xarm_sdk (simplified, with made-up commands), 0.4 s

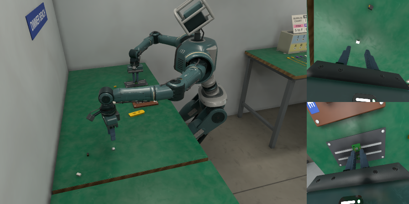R 443 -159 829, 1 -1 -100, 96 28 1, 13. L 482 576 892, 1 -1 -100, 44 -90 1, 43. Base. Camera 248 1426 1560, 4 -86 -50, -100 -3 -2
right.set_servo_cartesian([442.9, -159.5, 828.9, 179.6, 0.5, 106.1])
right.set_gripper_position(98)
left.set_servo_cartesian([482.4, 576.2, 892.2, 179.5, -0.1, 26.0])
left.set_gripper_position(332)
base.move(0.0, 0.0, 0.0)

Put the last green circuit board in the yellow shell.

right.set_servo_cartesian([442.5, -156.9, 842.4, 179.6, 0.5, 105.1])
right.set_gripper_position(55)
left.set_servo_cartesian([482.4, 576.1, 892.2, 179.5, -0.1, 26.0])
